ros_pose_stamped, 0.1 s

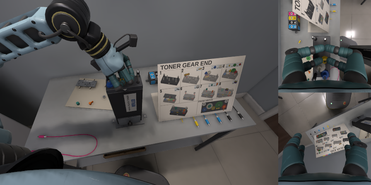R 362 -249 496, 0 0 -100, 0 100 0, 112, tips 19 -66 131, 19 66 131, -19 66 131, -19 -66 131. L 383 118 309, 20 -43 -88, -91 -41 0, 0, tips 19 6 109, 19 -7 109, -19 -11 109, -19 12 109. Base. Camera 125 19 599, 59 15 -79, 25 -97 0
right_pose: {position: {x: 0.3621, y: -0.2495, z: 0.4956}, orientation: {x: 0.000, y: -1.000, z: 0.000, w: 0.000}}
right_gripper: {position: 0.1117}
right_thumb: {thumb_x: 0.0186, thumb_y: -0.0659, thumb_z: 0.1312}
right_index: {index_x: 0.0186, index_y: 0.0657, index_z: 0.1312}
right_middle: {middle_x: -0.0186, middle_y: 0.0657, middle_z: 0.1312}
right_ring: {ring_x: -0.0186, ring_y: -0.0657, ring_z: 0.1312}
left_pose: {position: {x: 0.3826, y: 0.1180, z: 0.3094}, orientation: {x: 0.815, y: -0.526, z: 0.204, w: 0.129}}
left_gripper: {position: 0.0000}
left_thumb: {thumb_x: 0.0186, thumb_y: 0.0060, thumb_z: 0.1087}
left_index: {index_x: 0.0186, index_y: -0.0072, index_z: 0.1088}
left_middle: {middle_x: -0.0186, middle_y: -0.0113, middle_z: 0.1094}
left_ring: {ring_x: -0.0186, ring_y: 0.0121, ring_z: 0.1094}
base: {forward: 0.0000, left: 0.0000, turn_left: 0.000}

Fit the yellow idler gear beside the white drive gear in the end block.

right_pose: {position: {x: 0.3622, y: -0.2497, z: 0.4955}, orientation: {x: 0.000, y: -1.000, z: 0.000, w: 0.000}}
left_pose: {position: {x: 0.3827, y: 0.1179, z: 0.3069}, orientation: {x: 0.815, y: -0.526, z: 0.204, w: 0.129}}
left_thumb: {thumb_x: 0.0186, thumb_y: 0.0046, thumb_z: 0.1076}
left_index: {index_x: 0.0186, index_y: -0.0055, index_z: 0.1075}
left_middle: {middle_x: -0.0186, middle_y: -0.0079, middle_z: 0.1073}
left_ring: {ring_x: -0.0186, ring_y: 0.0087, ring_z: 0.1073}
base: {forward: 0.0000, left: -0.0001, turn_left: 0.000}
